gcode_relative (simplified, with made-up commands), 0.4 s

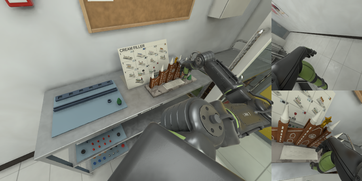R 161 -721 119, 1 -2 -100, 62 -78 2, 23, tips 15 20 125, 15 73 125, 7 43 74, -10 40 66, -22 39 60. L 268 482 256, 1 1 -100, -85 -53 -1, 96, tips 15 12 123, 21 -106 124, 4 -106 125, -13 -107 122, -28 -104 102. Base. Head -52 46. Camera 68 -64 565, 43 -55 -72, -79 -61 0

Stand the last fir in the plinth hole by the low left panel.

T1 G91 G1 X26.3 Y77.7 Z4.1 A0.2 B0.3 C16.5 S23.1
